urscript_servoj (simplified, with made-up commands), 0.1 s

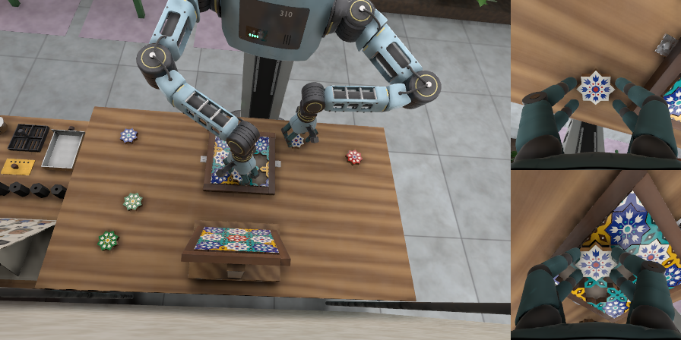R joints 79 14 -90 80 -100 85 13, 489 -10 44, 0 0 -100, -60 -80 0, 39, tips 19 -27 130, 19 28 131, -19 28 131, -19 -27 131. L joints 67 58 -89 138 -112 87 20, 304 161 32, 0 0 -100, 49 -87 0, 52, tips 19 34 131, 19 -34 131, -19 -34 131, -19 34 131. Torso joints 680. Base. Camera 867 36 897, -42 0 -91, -17 98 8
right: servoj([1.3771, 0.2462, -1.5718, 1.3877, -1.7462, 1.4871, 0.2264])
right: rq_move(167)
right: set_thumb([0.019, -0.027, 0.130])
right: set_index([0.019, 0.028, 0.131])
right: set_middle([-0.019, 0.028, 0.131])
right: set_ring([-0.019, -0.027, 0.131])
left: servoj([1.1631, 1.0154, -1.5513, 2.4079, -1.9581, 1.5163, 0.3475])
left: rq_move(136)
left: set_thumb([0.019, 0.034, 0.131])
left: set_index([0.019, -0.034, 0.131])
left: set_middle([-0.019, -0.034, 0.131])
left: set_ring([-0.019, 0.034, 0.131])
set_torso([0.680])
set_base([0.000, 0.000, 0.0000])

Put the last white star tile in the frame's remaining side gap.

right: servoj([1.3711, 0.2435, -1.5779, 1.3824, -1.7524, 1.4819, 0.2271])
right: rq_move(200)
right: set_thumb([0.019, -0.017, 0.128])
right: set_index([0.019, 0.011, 0.126])
right: set_middle([-0.019, 0.011, 0.126])
right: set_ring([-0.019, -0.012, 0.127])
left: servoj([1.1382, 1.0125, -1.5724, 2.3921, -1.9999, 1.4925, 0.3433])
left: rq_move(135)
set_base([0.000, 0.000, 0.0004])
